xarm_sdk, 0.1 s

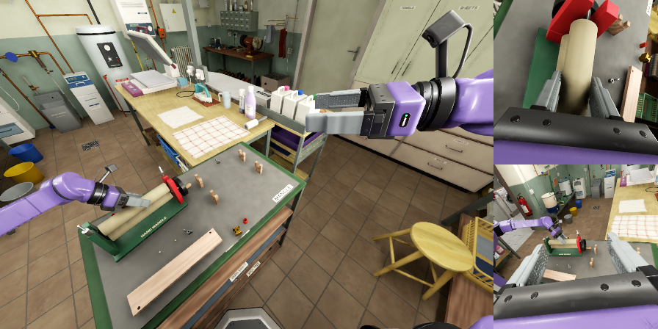R 402 -148 1369, 46 85 -25, 87 -48 -5, 94. L 509 362 974, 26 -61 -75, -63 -69 34, 45. Base. Camera 133 -4 1502, 72 -4 -69, -6 -100 0
right.set_servo_cartesian([401.7, -148.1, 1369.0, -168.7, -75.4, 50.2])
right.set_gripper_position(850)
left.set_servo_cartesian([509.1, 362.2, 974.0, 155.5, -34.6, -28.0])
left.set_gripper_position(410)
base.move(0.0, 0.0, 0.0)

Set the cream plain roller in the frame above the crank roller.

right.set_servo_cartesian([401.3, -148.8, 1369.2, -168.7, -75.5, 50.2])
left.set_servo_cartesian([509.2, 361.3, 972.9, 155.4, -34.2, -26.9])
left.set_gripper_position(492)
